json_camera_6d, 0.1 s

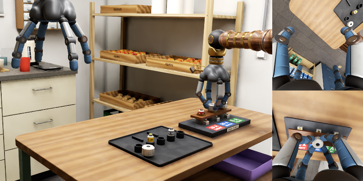R 333 63 1406, -3 98 21, 99 0 13, 33, tips 0 -26 178, 27 -1 179, 2 26 178, -26 2 178. L -233 -86 922, -3 98 21, 76 -11 64, 195, tips 0 110 179, 110 0 179, 0 -110 179, -110 0 179. Base. Camera 1283, 3 -98 -21
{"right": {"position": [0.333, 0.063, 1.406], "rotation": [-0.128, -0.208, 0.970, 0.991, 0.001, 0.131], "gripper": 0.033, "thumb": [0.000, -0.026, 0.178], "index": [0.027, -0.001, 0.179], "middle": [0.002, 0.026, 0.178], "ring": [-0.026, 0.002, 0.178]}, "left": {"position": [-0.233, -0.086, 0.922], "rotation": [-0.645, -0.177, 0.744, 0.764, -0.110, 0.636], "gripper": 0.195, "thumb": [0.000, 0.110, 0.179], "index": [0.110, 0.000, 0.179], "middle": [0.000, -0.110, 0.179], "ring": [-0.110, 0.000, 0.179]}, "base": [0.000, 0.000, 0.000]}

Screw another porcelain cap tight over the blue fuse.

{"right": {"position": [0.333, 0.062, 1.406], "rotation": [-0.014, -0.206, 0.979, 1.000, 0.025, 0.019], "gripper": 0.019, "thumb": [0.000, -0.015, 0.173], "index": [0.009, 0.000, 0.170], "middle": [0.000, 0.011, 0.170], "ring": [-0.010, -0.003, 0.170]}, "left": {"position": [-0.233, -0.086, 0.922], "rotation": [-0.645, -0.176, 0.744, 0.764, -0.110, 0.636], "gripper": 0.195, "thumb": [0.000, 0.110, 0.179], "index": [0.110, 0.000, 0.179], "middle": [0.000, -0.110, 0.179], "ring": [-0.110, 0.000, 0.179]}, "base": [0.000, 0.000, 0.000]}
